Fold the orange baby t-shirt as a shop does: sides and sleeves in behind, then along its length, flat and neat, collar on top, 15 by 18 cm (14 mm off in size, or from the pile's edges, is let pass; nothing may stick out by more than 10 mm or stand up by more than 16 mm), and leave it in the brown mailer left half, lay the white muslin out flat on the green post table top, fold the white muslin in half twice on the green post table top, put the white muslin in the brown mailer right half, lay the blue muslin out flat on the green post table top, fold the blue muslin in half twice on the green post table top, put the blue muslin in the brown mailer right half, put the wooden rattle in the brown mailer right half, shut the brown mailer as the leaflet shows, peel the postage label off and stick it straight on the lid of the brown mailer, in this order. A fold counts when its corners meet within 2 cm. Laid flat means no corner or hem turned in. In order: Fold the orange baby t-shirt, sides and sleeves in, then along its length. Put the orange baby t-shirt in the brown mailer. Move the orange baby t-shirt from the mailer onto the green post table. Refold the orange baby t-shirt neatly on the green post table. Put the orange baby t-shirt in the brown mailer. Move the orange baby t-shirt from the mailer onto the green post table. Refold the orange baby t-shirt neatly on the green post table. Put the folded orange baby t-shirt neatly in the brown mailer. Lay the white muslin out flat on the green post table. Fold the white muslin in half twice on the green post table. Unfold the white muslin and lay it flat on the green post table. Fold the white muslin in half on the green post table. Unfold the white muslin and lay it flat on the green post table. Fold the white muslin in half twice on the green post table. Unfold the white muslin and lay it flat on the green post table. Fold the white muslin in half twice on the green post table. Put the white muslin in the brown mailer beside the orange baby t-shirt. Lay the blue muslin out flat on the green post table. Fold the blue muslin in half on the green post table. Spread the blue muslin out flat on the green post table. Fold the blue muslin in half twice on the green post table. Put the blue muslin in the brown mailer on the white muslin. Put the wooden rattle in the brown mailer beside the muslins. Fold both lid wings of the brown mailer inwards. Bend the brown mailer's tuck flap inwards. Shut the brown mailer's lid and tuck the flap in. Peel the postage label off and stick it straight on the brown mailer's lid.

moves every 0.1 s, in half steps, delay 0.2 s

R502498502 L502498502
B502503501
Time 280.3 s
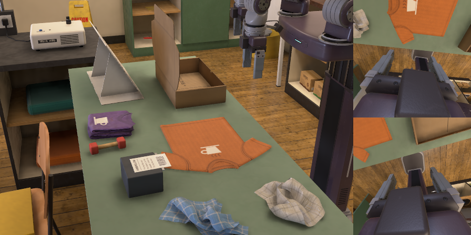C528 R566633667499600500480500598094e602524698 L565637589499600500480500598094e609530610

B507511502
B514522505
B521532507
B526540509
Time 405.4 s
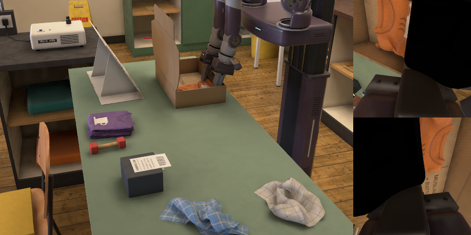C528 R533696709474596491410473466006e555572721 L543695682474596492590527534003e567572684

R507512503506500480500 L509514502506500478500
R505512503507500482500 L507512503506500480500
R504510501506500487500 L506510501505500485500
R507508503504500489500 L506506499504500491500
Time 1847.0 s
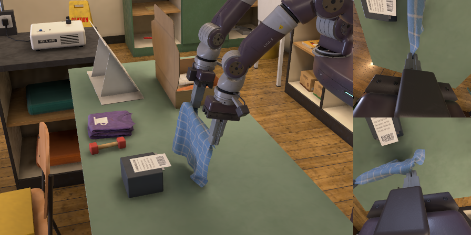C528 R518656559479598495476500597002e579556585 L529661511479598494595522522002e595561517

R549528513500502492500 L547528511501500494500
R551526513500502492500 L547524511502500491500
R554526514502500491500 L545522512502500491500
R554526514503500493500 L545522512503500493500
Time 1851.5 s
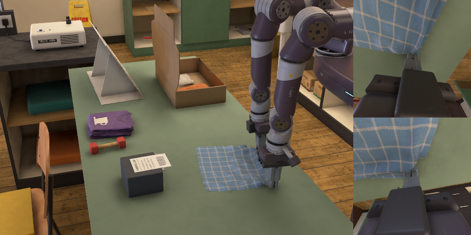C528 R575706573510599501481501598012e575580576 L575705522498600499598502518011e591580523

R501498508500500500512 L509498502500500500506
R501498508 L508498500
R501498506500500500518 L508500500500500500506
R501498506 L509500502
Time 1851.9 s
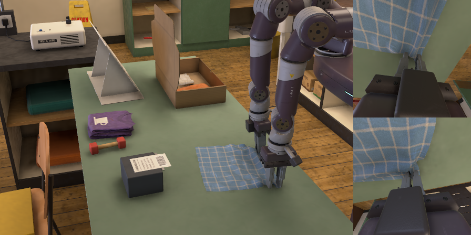C528 R575706575510599501482501598010e575579577 L576705523498600499598502518022e592580523

R501500508500500500506 L511502502500500500506
R501500508 L511500502
R501498508500500502506 L508500500498500500506
R501498508 L508500500
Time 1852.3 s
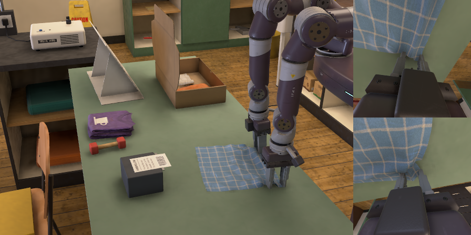C528 R575706576510599501482501598034e575579578 L578706523498600499598502518034e592580523

R501498508500500500506 L511500502500500500506
R501498506 L509502502
R501500506500500500505 L506502501500500500505
R501500506 L508500500
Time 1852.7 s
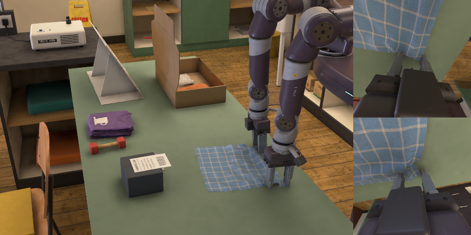C528 R575706578510600501482500598046e574579580 L579706523498600499598503518046e594580524

R501498504 L508500500
hold
hold
hold
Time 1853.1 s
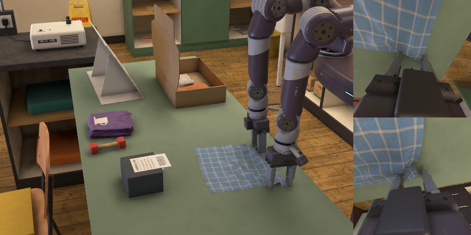C528 R574706579510600501482500598051e574579580 L580706523498600499598502518051e595580524

R504486501 L502488500
R504474501500498500500 L502474500
R504468501500492500500 L502468500
R502468502500486500500 L500468502500498500500
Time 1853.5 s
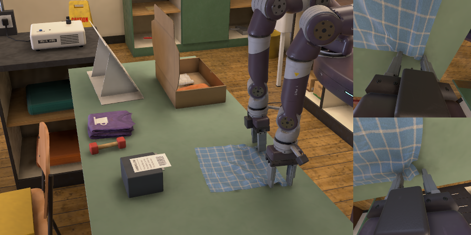C528 R574703579510600501481500598051e575576581 L580703523498600499598502518051e596578524

R498470500498478500500 L496468501500498498500
R496474501498470500500 L492472501501498496503
R492476501498466500500 L488476502
R490478500498466500500 L486478501500498498500
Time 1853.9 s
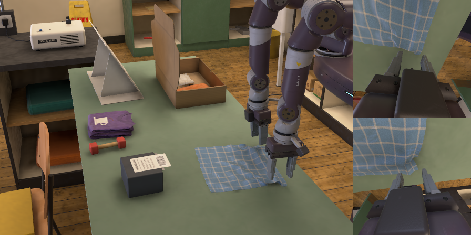C528 R574696579509600502465501594051e575570581 L579696523499600499598501519054e595571524

R488480500498468502500 L484478501500496498500
R488480500496468503500 L482480503
R486484501496468501500 L480484504502498498500
R484486501498466500500 L482486503502498498503
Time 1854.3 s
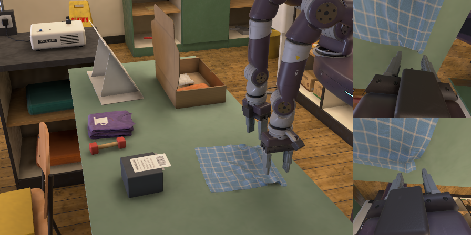C528 R571692579507600502442503582051e576566582 L576692524500600499598500521054e595568524

R486488501498466500500 L482488501500496498500
R488490500498468502500 L484488501
R490490502498468502500 L486490503
R490490502498468500500 L486490503
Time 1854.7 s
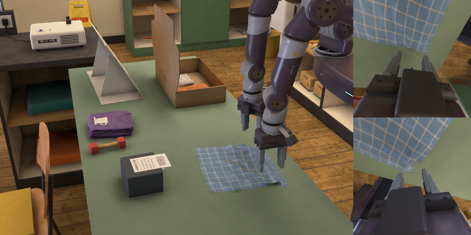C528 R567689579506600502423503564051e577564583 L571689524502600500597498523057e595567524

R488492502498468500500 L486490501
R488494502498466500503 L486492501500500502500
R488494502498466500500 L486494503
R490494502498468502500 L488492502
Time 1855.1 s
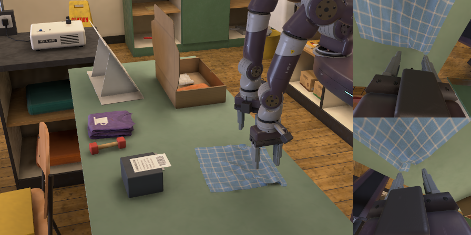C528 R564688579505600502409504542054e576563585 L568687524502600500597499523057e595567524

R490494502498468502500 L488492502
R490494502498468500500 L486494503
R488494502498468500500 L486494503
R489496504498468500500 L488494502
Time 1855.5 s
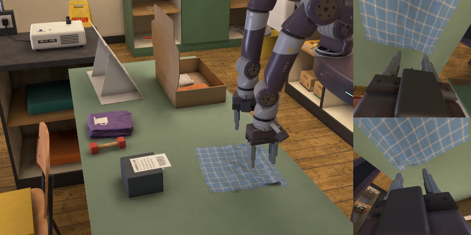C528 R562687580504600502402503518054e576562586 L564686525501600500597499523057e594567524

R491496504498470500500 L488494502500500502500
R492494501498474500503 L490494502
R494494501498478502500 L492494501
R498496500500484502500 L494494501
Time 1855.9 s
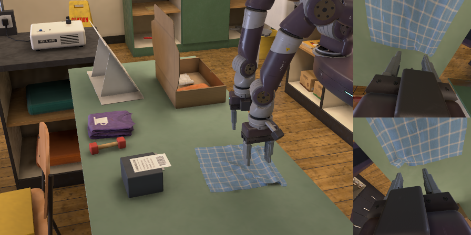C528 R559686580503600501400504494057e576562587 L562685525501600500597499523057e594567524

R500498500500492500500
hold
hold
R506504501 L508504500498502500500
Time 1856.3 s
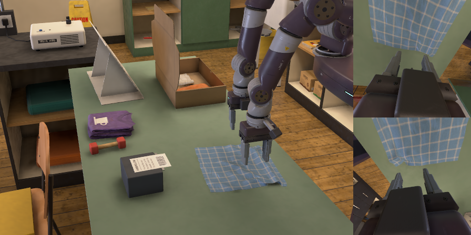C528 R558686580503600501401503487057e576562587 L561685526501600500597499523057e594567524

R510510498500502502500 L516512501
R514516497500504502500 L524518499500504502500
R516520497502504502500 L529520501500506502503
R518522497503504504500 L535524502500506502500
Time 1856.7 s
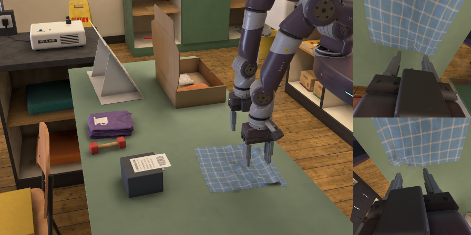C528 R560688580502600501401502488057e575564586 L563687526500600499598500522057e594568525

R520524498501506504503 L537526501500506502500
R520528498501506504500 L535528502498506502500
R518528497503506504500 L531528500498506502500
R514530497503506504500 L522530500500506502500
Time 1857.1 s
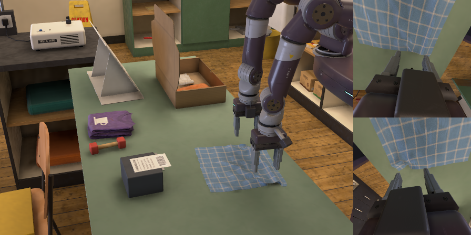C528 R563694579500600503400500492060e575568583 L571694526499600499599502517060e594571525

R508532500501504504500 L516532499500506500500
R504532501 L508534500
R502530500 L502532502
R502526500 L502526500
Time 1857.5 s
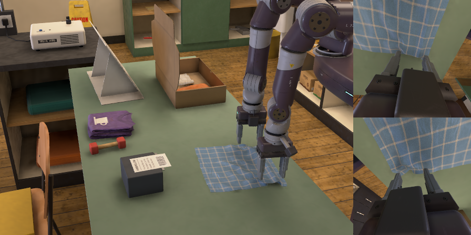C528 R565702579498600504400498495060e578576583 L574701526498600499599502513060e592577526

R502518500 L502518500
R502508500 L502508500
hold
hold
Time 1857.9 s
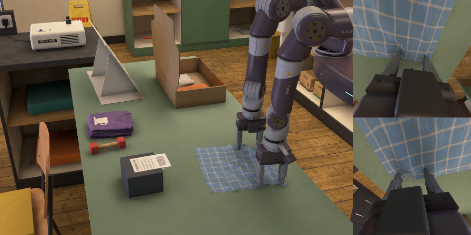C528 R565706579498600504400499495060e578580582 L574706526498600499599502513060e591581526

hold
L502500502
R500500500
R500502500 L502500502
L502502502
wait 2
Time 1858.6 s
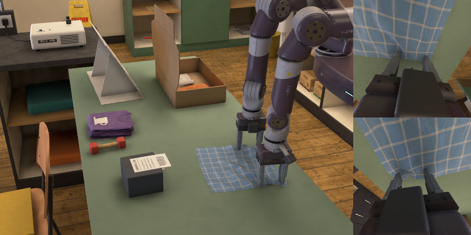C528 R565706579498600504400499495060e577580582 L574706526498600499599502513060e591581526

R502502502500500502505 L504502501500500502504
R504502501
R508502500500500500506 L506502501500500500506
R508502500 L508502500
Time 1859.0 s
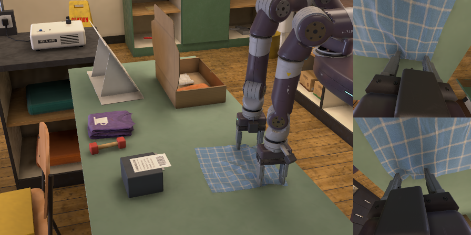C528 R565706579498600503400498495065e578580583 L574706526498600499599502513064e591581526

R506502501502500502505 L506502501500500500505
R506502501 L506502501
R508502500500500500505 L506502501500500502504
R506502499 L506502501
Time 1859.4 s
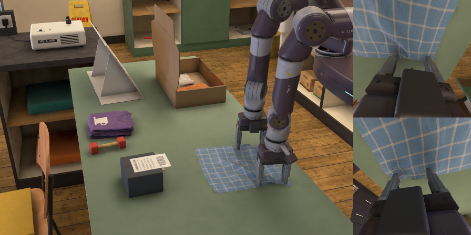C528 R567706579498600504400499495075e579580582 L575706526499600499599502513072e591581526

R504502501500500502506 L506502501500500500503
R506502501 L506502501
R508502500500500502505 L506502499
R506502501
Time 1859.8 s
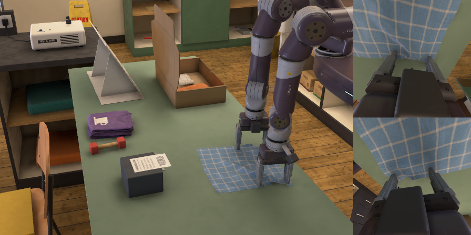C528 R568706579499600503400499495085e580580583 L576706526499600499599501513079e591581526

R504502501
hold
hold
R502490500 L502488500
